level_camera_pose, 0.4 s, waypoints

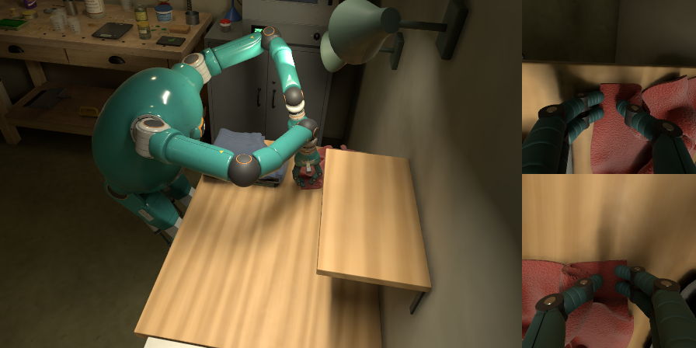R 195 963 1048, 10 100 0, -99 10 -4, 14, tips 0 -16 145, 12 15 146, -12 15 146. L 199 961 1253, 25 97 -6, 95 -25 -16, 14, tips 0 17 146, 12 -14 146, -12 -14 147. Base. Camera 1783, 2 66 75, 100 -3 0
R549741512510600500401510496014t500500500i500500500m500500500 L550740563525597494595475484014t500500500i500500500m500500500 B500500500

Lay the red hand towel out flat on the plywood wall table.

R549741512509600500400509496023t500495500i500506501m500506501 L550741563522598495596478484021t500502499i500494502m500493501
